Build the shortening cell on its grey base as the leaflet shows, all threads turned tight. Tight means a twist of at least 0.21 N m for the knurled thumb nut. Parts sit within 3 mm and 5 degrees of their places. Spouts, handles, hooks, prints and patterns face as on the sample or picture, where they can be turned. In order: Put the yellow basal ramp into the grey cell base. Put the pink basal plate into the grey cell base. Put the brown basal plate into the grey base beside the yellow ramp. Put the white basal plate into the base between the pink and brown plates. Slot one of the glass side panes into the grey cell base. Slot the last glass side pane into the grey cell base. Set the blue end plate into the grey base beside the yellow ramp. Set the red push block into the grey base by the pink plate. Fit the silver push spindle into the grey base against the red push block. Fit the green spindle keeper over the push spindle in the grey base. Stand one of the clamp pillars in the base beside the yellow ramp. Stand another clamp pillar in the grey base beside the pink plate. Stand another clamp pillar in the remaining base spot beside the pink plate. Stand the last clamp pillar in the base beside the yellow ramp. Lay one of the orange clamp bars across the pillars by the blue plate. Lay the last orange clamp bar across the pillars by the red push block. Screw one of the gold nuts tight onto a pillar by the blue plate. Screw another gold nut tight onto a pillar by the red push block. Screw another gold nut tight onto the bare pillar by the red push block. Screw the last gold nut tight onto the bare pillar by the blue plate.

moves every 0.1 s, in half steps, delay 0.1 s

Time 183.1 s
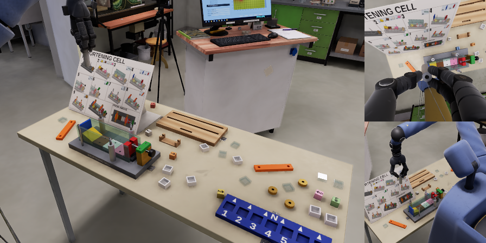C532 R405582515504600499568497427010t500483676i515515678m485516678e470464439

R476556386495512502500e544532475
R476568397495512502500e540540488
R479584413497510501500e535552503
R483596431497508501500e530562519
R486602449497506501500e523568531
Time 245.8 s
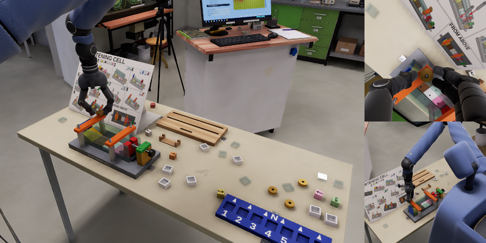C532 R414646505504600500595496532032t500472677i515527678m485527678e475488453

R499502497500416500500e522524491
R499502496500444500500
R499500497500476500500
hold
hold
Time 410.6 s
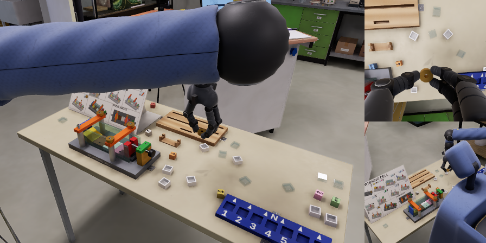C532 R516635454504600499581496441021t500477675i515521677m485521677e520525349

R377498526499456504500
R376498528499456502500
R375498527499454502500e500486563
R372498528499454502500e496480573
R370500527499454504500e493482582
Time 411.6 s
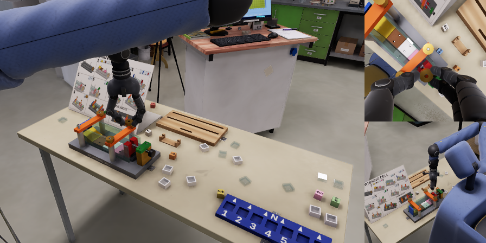C532 R448635469503600500597497523021t500477675i515521677m485521677e516514392

R372502528499454502500e460492617
R372502528499454502500e454492617
R376502528499456502500e449496613
R382502525499458502500e447500606
R395506521499464502500e447504594
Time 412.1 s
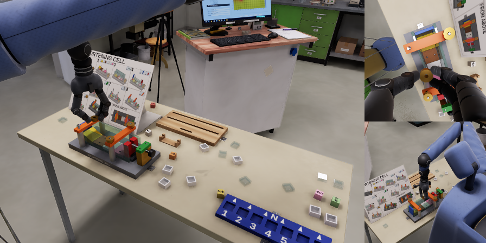C532 R414636476503600501578497562021t500477675i515521677m485521677e502510427

R421510513499472502500e460510567
R446514509501482503500e475514542
R471514505501490503500e492516518
R489512501e501514503
Re505512498
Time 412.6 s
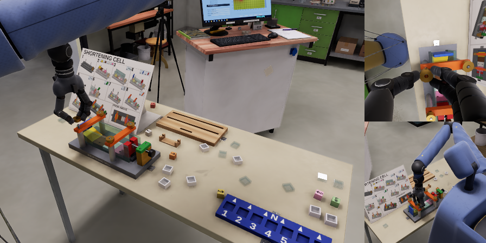C532 R399640479502600501565498576021t500477675i515521677m485521677e491511446

R496498501
hold
hold
R496504499
R499510497501500498500
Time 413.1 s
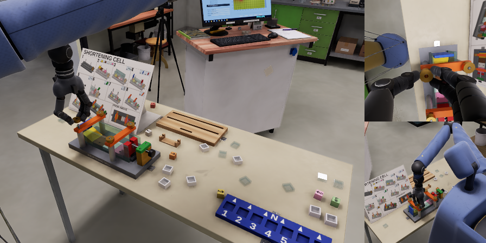C532 R398640480501600501565498576021t500477675i515521677m485521677e491512446

R499512497
R498508499t500509498i500491497
R496506499
R496506499
hold
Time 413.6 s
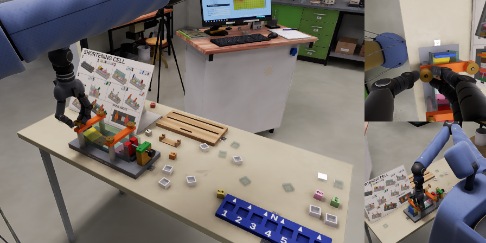C532 R399644479502600502565497576021t500477676i515520677m485521677e490514448

hold
hold
R496504499
R496510499
R496508499
R496504499500504500500
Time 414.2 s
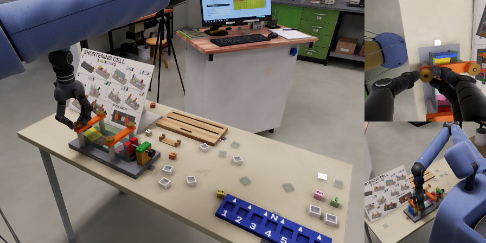C532 R399645479502600502565497576021t500477676i515520677m485521677e490516448

R496502501500526500500
R496500501500552500500
R496500501500574500500t500509497m500491497
R496500501500590500500e502510501
R496500501500596500500
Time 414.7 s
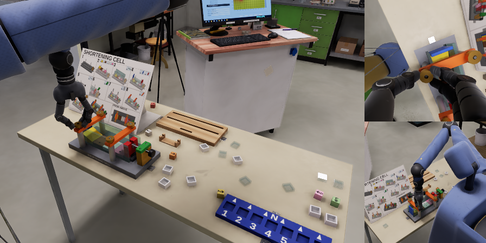C532 R399646480502600501583497556019t500478676i515519677m485521678e490518449

R496500501500596500500e503510499
R496498501500596500500
R496500501500594500500
R496500499500596500500e509516492
R496498499500596500500
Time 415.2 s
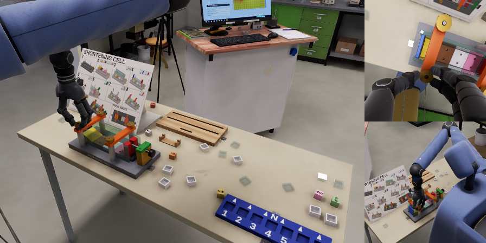C532 R399646480503600499592497462019t500478676i515519677m485521678e490520449

R496498501500598500500e512512489
R498498499500596500500
R496498499500596500500e513514487
R496498499500596500500
R496498499500596500500e513514486
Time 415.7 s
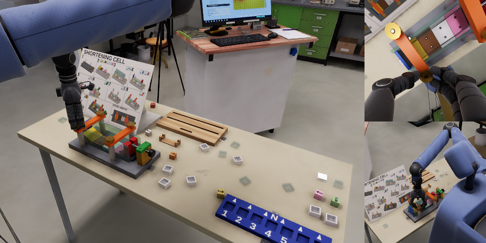C532 R399646480501600498527498404019t500478676i515519677m485520677e492522448

R496498499500598500500
R496498499500596500500e513514486
R498498499500596500500
R496498499502596501500e511512485
R496498499502596501500
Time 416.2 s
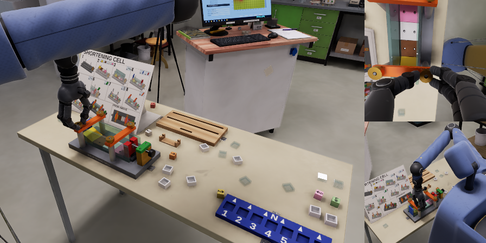C532 R400646480499600498440498420019t500478676i515519677m485520677e494526445

R496498499500596500500t500510496i500494498
R496498499500594500500e510508489
R496498499500594500500e503472492
R496498499500594500500e499466496
R496498499500592500500
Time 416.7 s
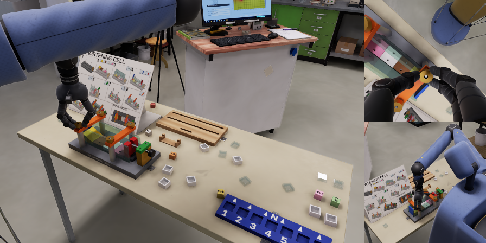C532 R400646480498600500400498497019t500478676i515519677m485520677e495525444

R496498499500590500500e506506494
R496498499500592500500
R496498499500592500500
R496498499500590500500e506508494
R494498498500590500500
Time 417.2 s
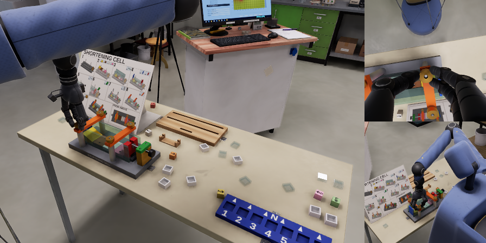C532 R399646479499600501434499575019t500477676i515519677m485520677e495525445

R494498498500590500500
R494498498500584500500e508526496
R496498499501572498500
R496498499501542498500
hold
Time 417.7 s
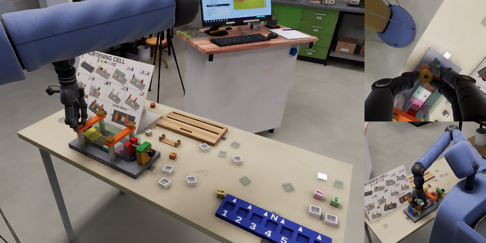C532 R399646479501600502508498600019t500478676i515519677m485520677e495528446

hold
R496496499502496501500t500507498i500496499m500494498e503490492
R496494499502490501500t500502499i500499499m500498499e503474491
R496494499502472501500t500499500i500501500m500501500e496464494
R496492499501452498500t500498500i500502500m500502500
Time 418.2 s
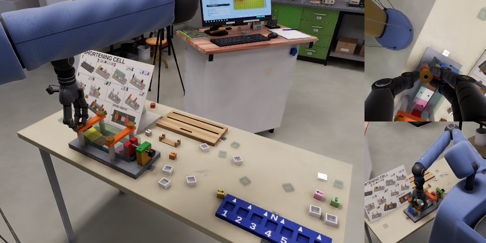C532 R399646479501600503512497599019t500477676i515519677m485520677e494525446

R498492499500432500500t500497500i500503500m500503500
R501496498500416500500e516498478
R503496499500408500500t500498500i500502500m500502500
R499496502500410500500t500499500e509494486
R497498503500410500500i500501500
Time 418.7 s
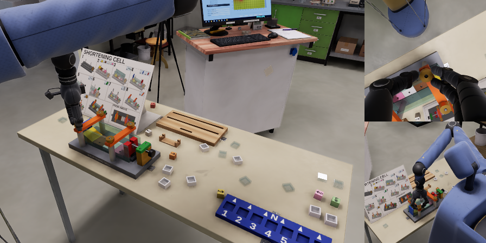C532 R399645479499600503446497584027t500474676i515523677m485524678e495521444

R497498501500408500500i500502500m500502500
R497498501500408500500t500499500i500503501e505494491
R497498501500410500500
R497498501501410498500i500502501
R496498501501408498500e497494503
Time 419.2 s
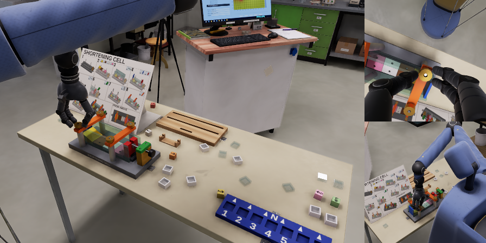C532 R400645480497600501401497513031t500472676i515525678m485526678e495519443

R496498501500408500500
R496496501500408500500e495492502
R496496501500406500500
R495498502500406500500e491488508
R496498501500404500500
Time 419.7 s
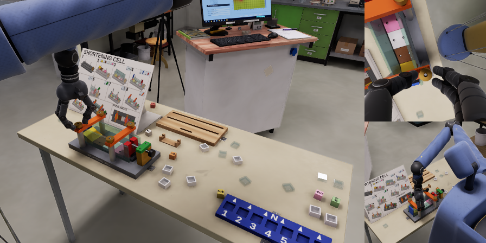C532 R399645480498600498428497431031t500472676i515526678m485526678e493516445

R496498501501404498500
R494498498501404498500e490490509
R494498498500404500500
R494496498500406500500e492486506
R496498499500404500500
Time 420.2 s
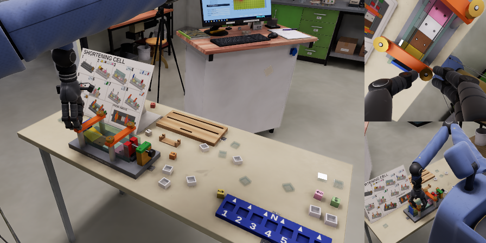C532 R399645480500600497511497401031t500472676i515526678m485526678e489513449

R496498499500404500500
R495498496500404500500e492488504
R495498496500404500500
R494498498500404500500
R497498497500410500500e506508496
